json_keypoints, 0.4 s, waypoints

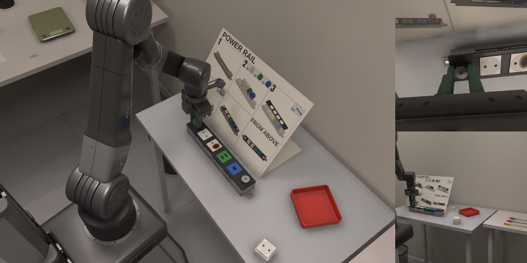R 469 73 61, 0 0 -100, -20 -98 0, 22. Camera -56 -481 1005, 42 44 -80, 72 -69 0
{"arm": {"points": [469.4, 73.0, 181.2, 473.3, 93.8, 61.2, 464.8, 52.5, 61.2]}}

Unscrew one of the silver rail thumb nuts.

{"arm": {"points": [469.6, 72.7, 181.6, 464.6, 100.4, 61.6, 473.8, 45.0, 61.6]}}
